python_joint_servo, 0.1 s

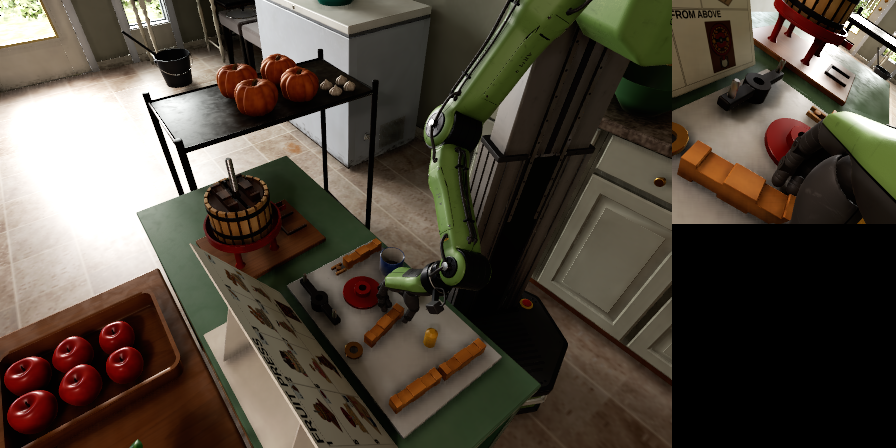R joints -10 27 76 -93 142, 238 -463 37, 6 -8 -99, -79 -62 1, 33, tips 15 23 124, 24 71 126, 6 71 125, -10 40 66. Torso joints 878. Base. Camera 721 -654 771, -73 10 -68, 15 99 -2
arm.servo_j([-0.166, 0.476, 1.324, -1.618, 2.476])
arm.gripper.move(0.033)
arm.move_thumb(0.015, 0.023, 0.124)
arm.move_index(0.024, 0.071, 0.126)
arm.move_middle(0.006, 0.071, 0.125)
arm.move_ring(-0.010, 0.040, 0.066)
torso.move(0.878)
base.move(0.000, 0.000, 0.000)

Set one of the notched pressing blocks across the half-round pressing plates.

arm.servo_j([-0.167, 0.476, 1.325, -1.619, 2.477])
arm.gripper.move(0.022)
arm.move_thumb(0.015, 0.028, 0.124)
arm.move_index(0.024, 0.064, 0.126)
arm.move_middle(0.006, 0.066, 0.125)
